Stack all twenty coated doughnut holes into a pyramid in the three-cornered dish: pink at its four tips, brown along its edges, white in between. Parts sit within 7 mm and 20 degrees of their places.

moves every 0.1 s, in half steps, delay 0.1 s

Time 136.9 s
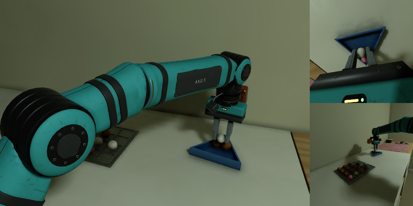C526 R558628454500600500411500546027

hold
hold
R498496499
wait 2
R498514499
R498532499
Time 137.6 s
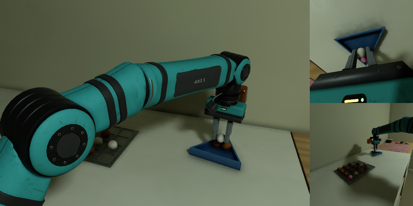C526 R558628454500600500411500546027

R498544499
R497544501
R496532499
R496520499500500500512
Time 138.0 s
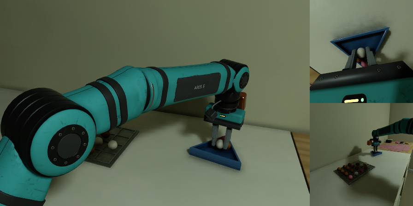C526 R558635454500600500411500546027

R498510499
R498502499
hold
R497494501
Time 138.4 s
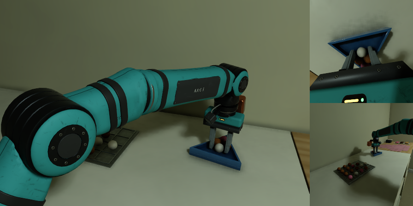C526 R558637454500600500411500546039

R496476499
R487456501
R458446508500496500500
R425448514500492500500
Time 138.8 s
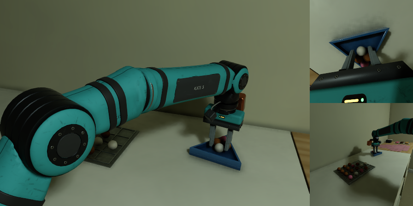C526 R556632454500600500411500546039

R389462521500486500500
R365476527500482500500
R352486530500478500500
R347494529500478500500
